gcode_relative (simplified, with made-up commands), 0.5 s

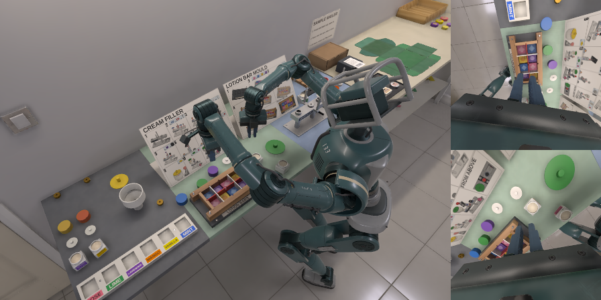R 431 -14 197, 1 1 -100, -90 -44 -1, 13. L 500 250 309, -1 0 -100, 65 -76 0, 13. Base. Camera 174 832 1056, 29 -62 -73, -93 -37 -5

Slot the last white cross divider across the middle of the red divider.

T1 G91 G1 X-1.6 Y-95.4 Z51.9 A0.0 B-0.1 C-17.7 S12.9
